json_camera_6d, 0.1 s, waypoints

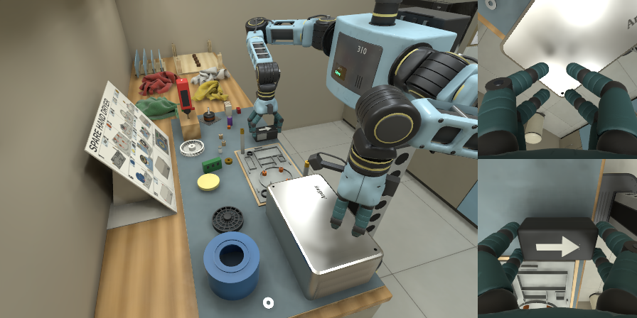R 101 -114 994, 3 79 61, 96 -19 20, 84, tips 19 -49 131, 19 51 131, -19 51 131, -19 -50 132. L 207 115 486, 3 79 61, 50 -55 67, 19, tips 19 18 131, 19 -18 131, -19 -17 131, -19 17 131. Base. Camera 1440, -3 -79 -62
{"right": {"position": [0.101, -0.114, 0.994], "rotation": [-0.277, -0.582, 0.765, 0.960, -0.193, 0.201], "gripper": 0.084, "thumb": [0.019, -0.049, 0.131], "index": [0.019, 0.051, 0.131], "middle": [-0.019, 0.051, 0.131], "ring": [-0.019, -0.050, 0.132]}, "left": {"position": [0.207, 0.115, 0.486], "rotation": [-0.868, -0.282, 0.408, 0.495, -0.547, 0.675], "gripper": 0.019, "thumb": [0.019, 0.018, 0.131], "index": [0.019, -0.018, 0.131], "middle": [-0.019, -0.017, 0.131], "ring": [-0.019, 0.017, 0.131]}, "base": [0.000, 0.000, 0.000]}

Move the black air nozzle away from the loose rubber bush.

{"right": {"position": [0.101, -0.109, 0.997], "rotation": [-0.270, -0.588, 0.763, 0.962, -0.196, 0.189], "gripper": 0.069, "thumb": [0.019, -0.034, 0.132], "index": [0.019, 0.025, 0.130], "middle": [-0.019, 0.026, 0.130], "ring": [-0.019, -0.026, 0.132]}, "left": {"position": [0.207, 0.115, 0.486], "rotation": [-0.869, -0.284, 0.406, 0.494, -0.546, 0.676], "gripper": 0.019, "thumb": [0.019, 0.017, 0.131], "index": [0.019, -0.018, 0.131], "middle": [-0.019, -0.017, 0.131], "ring": [-0.019, 0.017, 0.131]}, "base": [0.000, -0.001, -0.001]}
